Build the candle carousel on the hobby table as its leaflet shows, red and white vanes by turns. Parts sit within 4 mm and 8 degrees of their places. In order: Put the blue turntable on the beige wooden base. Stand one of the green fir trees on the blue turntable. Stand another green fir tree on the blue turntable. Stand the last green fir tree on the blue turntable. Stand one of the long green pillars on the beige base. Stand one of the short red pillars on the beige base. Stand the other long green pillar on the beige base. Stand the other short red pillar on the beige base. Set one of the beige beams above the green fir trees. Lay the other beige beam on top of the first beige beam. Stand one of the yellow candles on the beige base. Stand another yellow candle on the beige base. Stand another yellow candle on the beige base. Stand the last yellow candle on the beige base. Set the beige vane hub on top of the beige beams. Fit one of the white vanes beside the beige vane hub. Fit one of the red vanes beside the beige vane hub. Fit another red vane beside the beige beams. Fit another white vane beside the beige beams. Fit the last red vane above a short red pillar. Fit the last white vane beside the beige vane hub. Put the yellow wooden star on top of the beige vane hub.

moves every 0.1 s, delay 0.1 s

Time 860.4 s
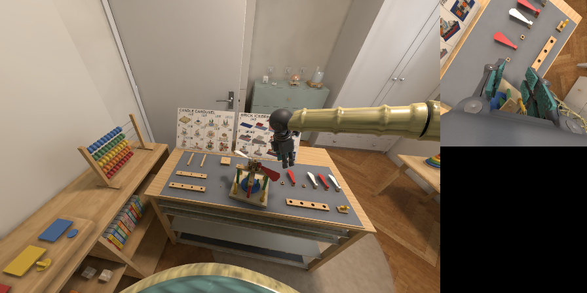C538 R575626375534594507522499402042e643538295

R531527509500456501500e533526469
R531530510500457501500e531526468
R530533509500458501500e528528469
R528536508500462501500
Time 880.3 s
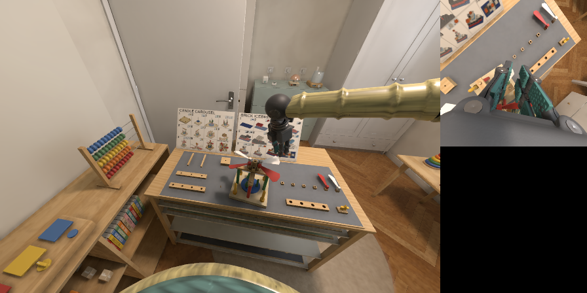C538 R568610375533594514541499409017e636524294

R548523500500481500500
R547524500500480500500
R548525500500480501500
R548525500500480501500
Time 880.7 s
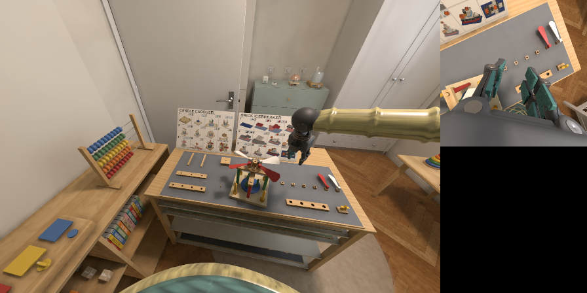C538 R589621376527594522565499424042e653534281

R548524500500479500500
R547524500500479500500e526526465
R547525500499480500500e523528468
R547525499499481500500
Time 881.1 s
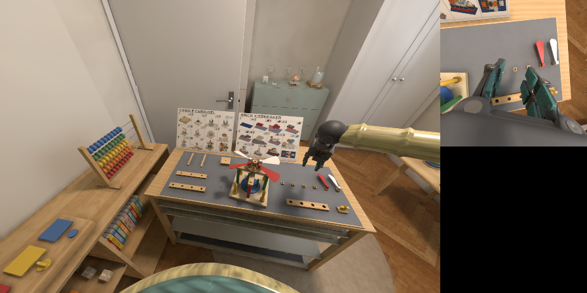C538 R610631376517594528585500448042e665545265

R547526500500482500500
R546527500500484500500
R543529499500486500500
R538530500500488500500
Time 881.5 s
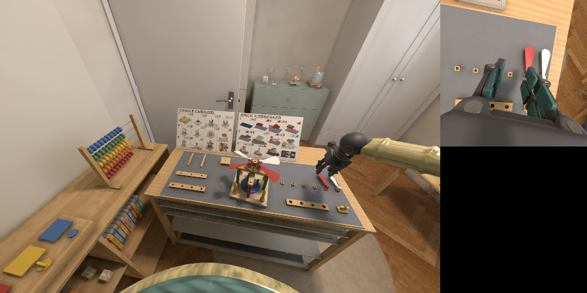C538 R630643376509595530596500471042e673555253

R530529500500491500500
R520527500500494499500
R511522500500497499500e502512500
R504516500
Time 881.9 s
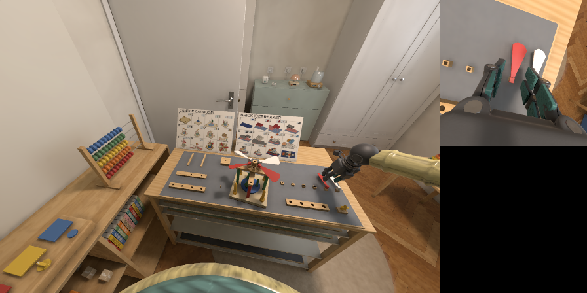C538 R642656376505595531599500484042e675562249

R501509499500500500500
hold
R499500500
hold
hold
